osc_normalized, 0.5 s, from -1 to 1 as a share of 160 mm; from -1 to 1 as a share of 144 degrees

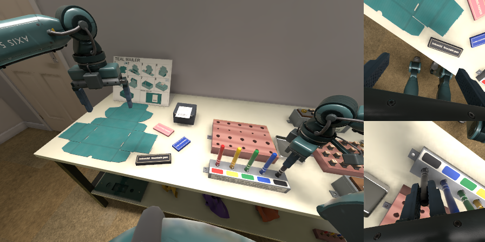R 298 -414 124, 1 -1 -100, -38 93 -1, 13. L 506 139 281, 0 0 -100, 0 -100 0, 110. Base. Camera 113 -16 513, 76 -14 -64, -19 -98 0

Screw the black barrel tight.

[0.002, -0.001, -0.002, 0.000, -0.004, -0.313, 1.00, 0.000, 0.000, 0.000, 0.000, 0.000, 0.000, -1.00, 0.000, 0.000, 0.000]
